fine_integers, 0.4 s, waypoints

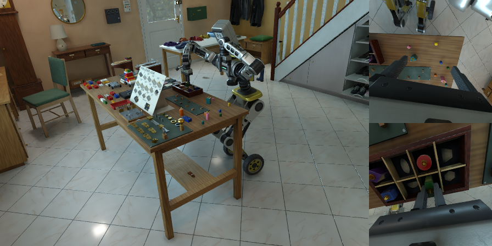R 352 -213 874, 0 0 -100, 18 -98 0, 17. L 240 240 1052, 0 0 -100, 0 100 0, 110. Base. Camera 1158 1874 1609, -30 -84 -45, -92 37 -8
35165,-21276,87359,31271,2775,9,1689,23972,24034,105239,-13,31411,-7,11000,0,0,0

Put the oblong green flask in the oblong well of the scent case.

35126,-21288,86347,31276,2773,12,0,23976,24035,105235,-14,31413,-8,11000,-5,0,-2
